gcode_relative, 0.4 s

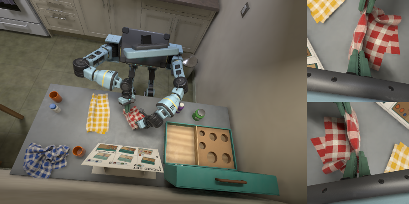R 573 -73 95, 54 9 -84, 63 -70 33, 7. L 652 6 93, -14 -52 -84, -64 70 -33, 2. Base. Camera 973 3 1111, -44 10 -90, -6 99 13

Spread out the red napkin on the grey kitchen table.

T1 G91 G1 X8.4 Y-26.0 Z-36.8 A-1.4 B-1.1 C0.1 S4.8
T2 G91 G1 X7.5 Y-26.1 Z-37.1 A-1.4 B-1.6 C0.0 S0.0
